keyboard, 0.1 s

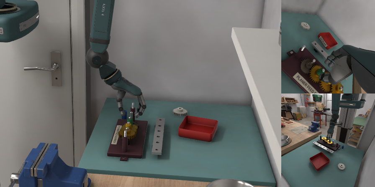R -17 680 1521, 0 100 0, 100 0 1, 33, tips 15 23 124, 22 70 125, 4 71 125. Camera 775, 1 37 93, 100 -3 0

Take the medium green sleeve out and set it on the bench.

> f4 x2 thumb 0 2 0 index 0 -2 0 middle 0 -3 0
